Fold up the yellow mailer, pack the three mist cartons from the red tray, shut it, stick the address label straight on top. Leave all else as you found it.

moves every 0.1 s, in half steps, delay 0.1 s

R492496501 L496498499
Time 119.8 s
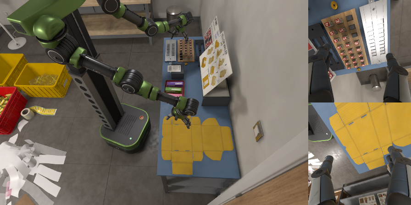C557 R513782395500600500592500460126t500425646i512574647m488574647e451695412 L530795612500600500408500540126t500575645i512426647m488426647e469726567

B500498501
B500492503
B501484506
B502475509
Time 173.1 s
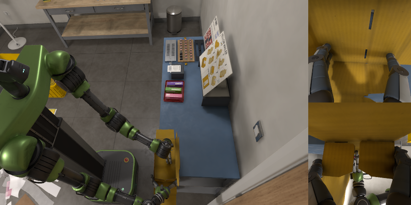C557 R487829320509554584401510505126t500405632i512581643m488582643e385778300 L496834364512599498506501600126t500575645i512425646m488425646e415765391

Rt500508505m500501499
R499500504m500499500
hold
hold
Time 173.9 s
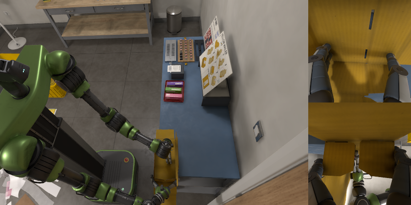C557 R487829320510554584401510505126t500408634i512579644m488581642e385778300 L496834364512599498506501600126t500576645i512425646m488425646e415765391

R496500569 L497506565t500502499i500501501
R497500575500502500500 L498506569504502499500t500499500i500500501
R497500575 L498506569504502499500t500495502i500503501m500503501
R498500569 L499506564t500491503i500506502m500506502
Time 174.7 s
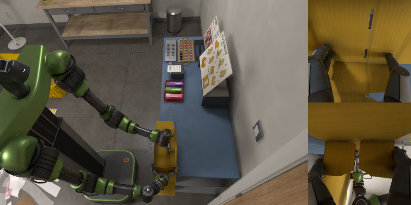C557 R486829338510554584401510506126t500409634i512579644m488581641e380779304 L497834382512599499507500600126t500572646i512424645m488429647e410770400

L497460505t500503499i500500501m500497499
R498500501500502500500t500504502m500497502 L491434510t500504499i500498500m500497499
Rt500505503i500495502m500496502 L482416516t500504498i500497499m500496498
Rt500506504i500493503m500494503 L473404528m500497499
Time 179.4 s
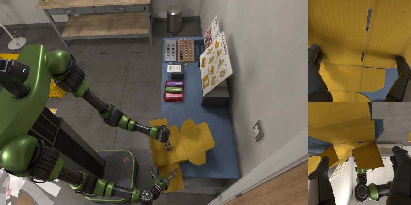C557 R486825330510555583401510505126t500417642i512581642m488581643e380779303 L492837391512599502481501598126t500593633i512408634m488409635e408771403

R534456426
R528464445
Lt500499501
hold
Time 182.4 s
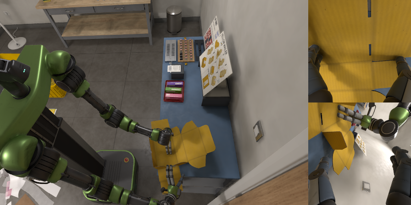C557 R507805324521500598452413510126t500417642i512581642m488581643e405771295 L498837385512599499507500600126t500593633i512407634m488408635e410770400

Li500503502
hold
hold
hold
R504502509 L494494499504500499500t500491507i500509506m500508506
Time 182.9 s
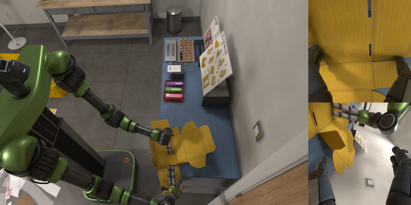C557 R507805324523497597457410508126t500417642i512581642m488581643e406771295 L498837385512599499507500600126t500593633i512408635m488408635e411770400

R512508517499498498500 L492484500504496499500t500488509i500512509m500512509
R517510525 L485480503504488499500t500488509i500513509m500511508
R520512527496496499500 L480482508502480500500t500488507i500514508m500512507
R520512529 L475488510502474500500i500509505m500507504
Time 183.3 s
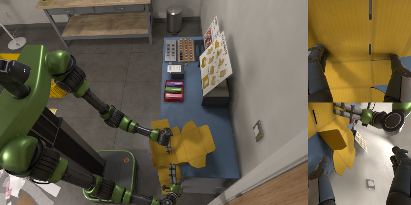C557 R510806327522497597456411508126t500417642i512581642m488581643e408770295 L497835385512599501503499600126t500582642i512416641m488419643e410770400

R520512529 L473490510500472500500i500507504m500505503
R518512527496498499500 L477492509500476500500i500501500m500501500
R518512527 L482494506500482500500t500488504i500508503m500508503
R517514523498498500500 Lt500478507i500514505m500515505
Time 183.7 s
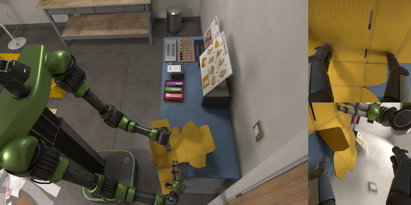C557 R513809332521499598456411508126t500417642i512581642m488581643e412768296 L493833386512599503488499599126t500576645i512423645m488425646e409771401

R515516522498498500500 L493500503t500502499i500501501m500499500
R510518519 L496506501500498500500m500495498
R506518516 L498512501t500514495i500494498
R505520514 L498514501t500505498m500497499
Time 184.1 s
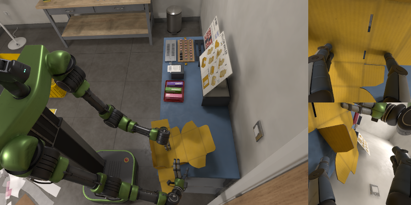C557 R516812335520500598456411509126t500417642i512581642m488581643e417765297 L492833387512599503485499599126t500573646i512427647m488427647e408771401

R505518512 L498518500i500497499
R504514509 L498516500
hold
hold
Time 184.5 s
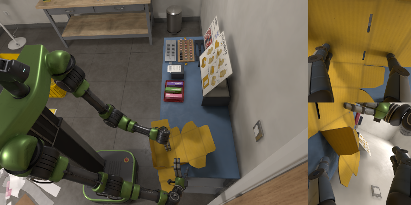C557 R517815337520500598455411509126t500417642i512581642m488581643e421762297 L492834387512599501485501599126t500576645i512424646m488426646e408771401

hold
Lt500499501i500501501
hold
Ri500509496m500510495
Ri500515491m500517490 Li500502501
Ri500515491m500516490
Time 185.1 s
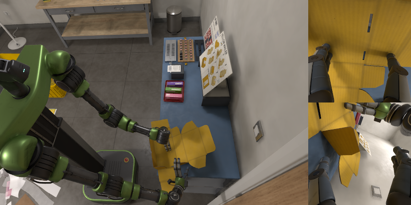C557 R517815337520500598455411509126t500417642i512586640m488586640e421762297 L492834387512599501485501599126t500576645i512424646m488426646e408771401

Ri500512491m500513490
Ri500508494m500508493 Lt500498501i500502501
Ri500506496 Li500503501
Ri500504497
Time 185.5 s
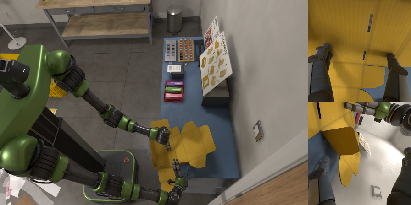C557 R517815337520500598455411509126t500417642i512600630m488602629e421762297 L492834387512599501485501599126t500576645i512424646m488426646e409771401

hold
hold
Ri500503497 Lt500497501
Ri500505495 Li500504502
hold
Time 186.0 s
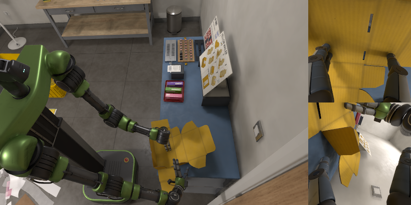C557 R517815337520500598455411509126t500417642i512600631m488603628e421762297 L492834387512599501485501599126t500576645i512424646m488426646e409771401

hold
R499504520 Lt500497501i500505502
R499506539
R496508550
R495504548 Li500505502
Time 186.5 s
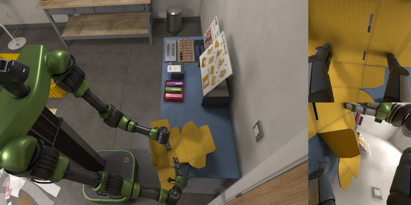C557 R517816341520500598455411509126t500417642i512601631m488603628e421762298 L492834387512599501485501599126t500576645i512424646m488426646e409771401

R488500540499496496500 Li500506503
R482496531496492489500
R473492518492482480500
R466488506490476471500 Li500507503
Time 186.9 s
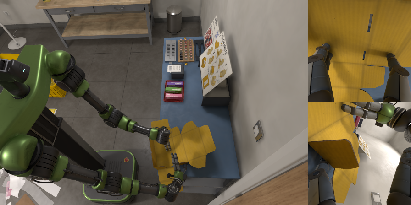C557 R515816347517500599452413509126t500417641i512601631m488603628e419764301 L492834387512599501485501599126t500576645i512424646m488426646e409771401

R461486499487470468500t500501500 Lt500496502
R458490494485468468500
R459492492483466467500 Li500507502
R459496492483466467500
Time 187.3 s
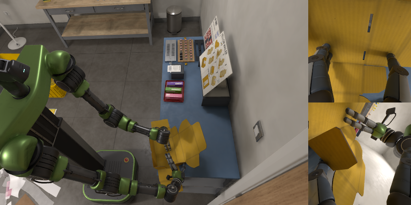C557 R508814347501507600436423506126t500416641i512601631m488603628e416766301 L492834387512599501485501599126t500576645i512424646m488426646e408771401

R457498490483464467500
R458502488485464468500 Li500508503
R459506484487464468500
R461510482489464467500
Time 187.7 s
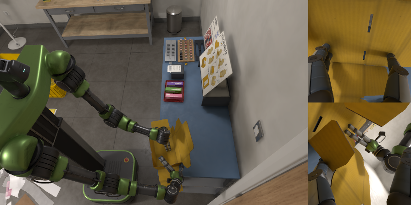C557 R501814345483518597422437498126t500415640i512601631m488603628e415766300 L492834387512599501485501599126t500576645i512424646m488426646e409771401

R465514481492466465500 Li500509503
R469518482494466464500
R477520482494468464500 Lt500495502i500509504
R485522484495470462500
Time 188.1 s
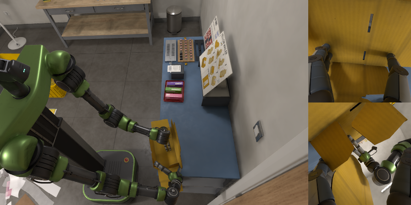C557 R495817342469527591413454484126t500415640i512601631m488603628e416766299 L492834387512599501485501599126t500576645i512424645m488426646e408771401

R489526487493474459500
R492528490492478457500 Li500510504
R494530492490484456500
R494530492490488455500
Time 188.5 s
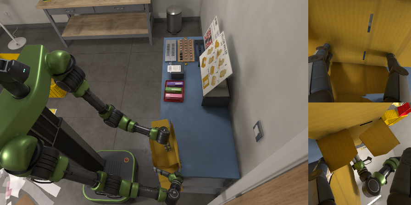C557 R494821339463539584407475471126t500415640i512601631m488603628e418765299 L492834387512599501485501599126t500576645i512424646m488426646e408771401

R495532497490494455500
R496530499490500455500 Li500511504
R496522501493504468500
Lt500495502
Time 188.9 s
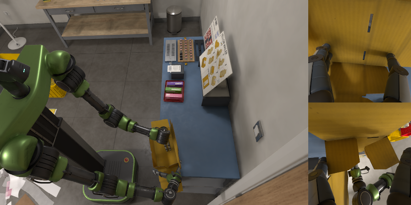C557 R493827338473553581405499469126t500415640i512601631m488603628e412768299 L492834387512599501485501599126t500576645i512424646m488426646e408771401

hold
Li500512504
hold
R498502501
R498504501501502496500
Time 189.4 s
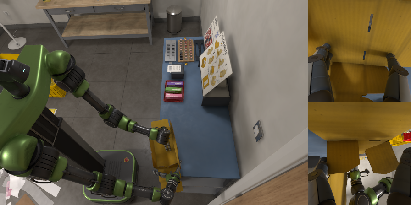C557 R493827338476554580405503470126t500415640i512601631m488603628e409770300 L492834387512599501485501599126t500576645i512425646m488426646e409771401

R500510502503504486500 Li500512504
R499516504505506479500
R499518504506508475500
R499516506506512475500
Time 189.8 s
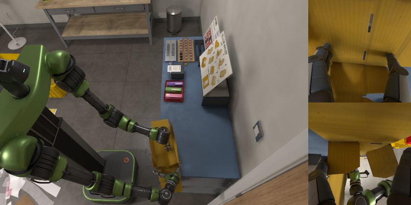C557 R494829339482555582405512471126t500415640i512601631m488603628e407771300 L492834386512599501485501599126t500576645i512425646m488426646e409771401

R498512508505516481500
R498508510503520488500 Li500512504
R497504512501520494500
R496502509500518498500
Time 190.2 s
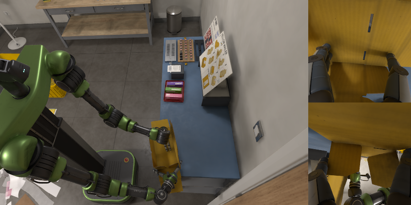C557 R494831340495554584405522480126t500415640i512601631m488603628e401773301 L492834386512599501485501599126t500576645i512425646m488426646e409771401

Li500513504
R497500503
hold
hold
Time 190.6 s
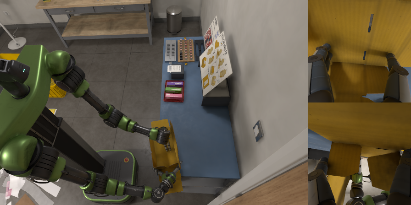C557 R494831340501554584404523486126t500415640i512601631m488603628e396775302 L492834386512599501485501599126t500576645i512425646m488426646e409771401

Lt500495502
R498496501503500507500t500502501i500492504m500489507
R496490501506498516500i500488506m500486509
R494484501511498523500m500501499
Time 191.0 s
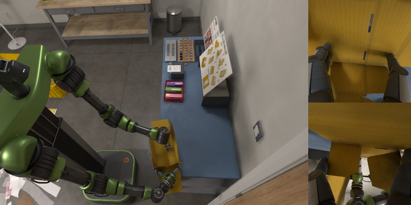C557 R494831340500554584403522486126t500415640i512597634m488599631e396775302 L492834386512599501485501599126t500576645i512425646m488426646e409771401

R496482501510498525500i500493503m500506496 Li500513505
R496484501509498523500i500498501m500499500
R496486501508498520500t500506503i500496503m500494504
R498488501506498518500t500508504i500495503m500493505
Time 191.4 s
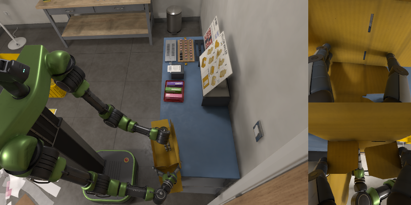C557 R493828340492548587401509486126t500415640i512589637m488597632e400774301 L492834386512599501485501599126t500575645i512425646m488426646e409771401

R498488501506498516500m500497502
R498490501507498514500t500506503m500499501
R497492503505498512500m500498501
R497494503504498507500 Li500513504
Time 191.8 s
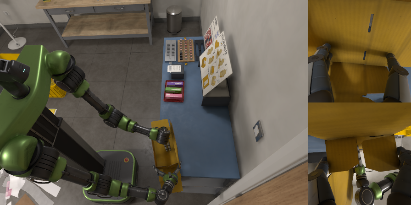C557 R493826340487543589401501485126t500418641i512587639m488594634e402773301 L492834386512599501485501599126t500575645i512425647m488426646e408771401

Ri500498501
hold
R497498503
Ri500499500
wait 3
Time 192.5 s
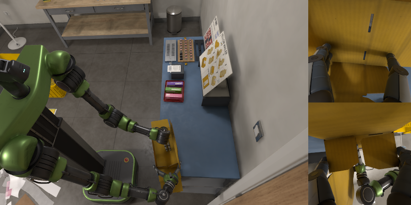C557 R493826340485542590401498485126t500418641i512586638m488592635e403772300 L492834386512599501485501599126t500575645i512425646m488426646e408771401

hold
R497500503500500498500
hold
R495502503499500496500
R497502503499500496500i500500501m500499501
hold
R497500503501500496500i500499501
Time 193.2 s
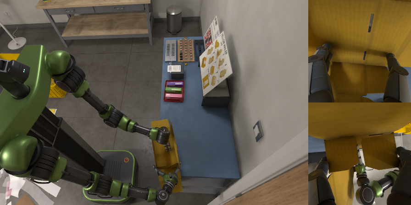C557 R493826340486542590401499485126t500418641i512586638m488592635e403773300 L492834386512599501485501599126t500575645i512425646m488426646e408771401

hold
Ri500499500
hold
hold
Rt500504502i500496504m500496504
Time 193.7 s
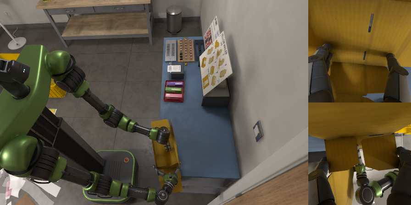C557 R493826340487542590401500485126t500418641i512587638m488592635e403773300 L492834386512599501485501599126t500575645i512425646m488426646e408771401

Ri500488506m500494505 Lt500496502
Rm500488507
Ri500491504m500491504
Rt500505503i500497502m500493503
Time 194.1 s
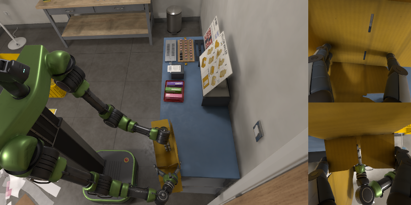C557 R493826340487542590401500485126t500417641i512580642m488585641e403773300 L492834386512599501485501599126t500576645i512426646m488426646e408771401

hold
Rt500506503i500498501m500499501
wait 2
L497510503
L497504503
L497500503
R497500503 L497496503
L497494503
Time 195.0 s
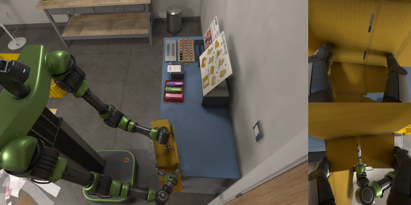C557 R493826340487541590401500485126t500418641i512581642m488583641e403773300 L492834386512599501485500599126t500575646i512426647m488426646e408771401

L497490503t500498500i500510503
L498486501t500502499i500507502
L498484501t500504498i500503501
Li500494499
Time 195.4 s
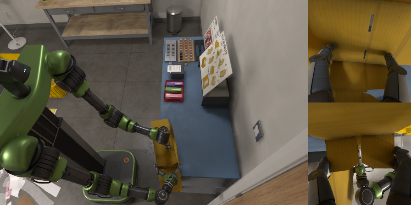C557 R493826341487542590401501485126t500418642i512581642m488584641e402773300 L492832387512599502485499599124t500572647i512436650m488426646e408771401

Li500490497
Li500491497
hold
hold
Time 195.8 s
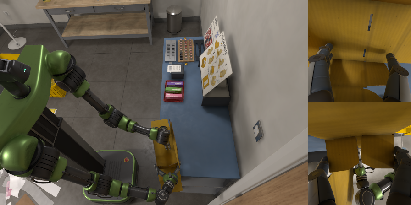C557 R493826340487542590401501485126t500418642i512581642m488584641e402773300 L492831387512599503485499599126t500575645i512428648m488426646e408771401

R496498499500502500500 L500492500500504500500
R492498498500504500500 L502486499500506500500
R488498497500508500500 L503476497500508500500
R486498497500512500500 L503468497500510500500
